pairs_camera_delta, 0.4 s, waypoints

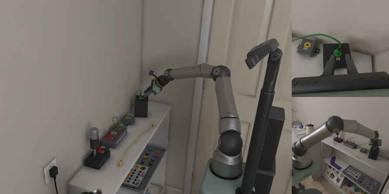R -2 -22 2123, -67 51 53, 11 -64 76, 26. Camera 1069, 3 -90 -44

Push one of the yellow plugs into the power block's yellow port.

position x=+28 y=-1 z=-9 rotation rx=+9.8 ry=+0.7 rz=-14.9
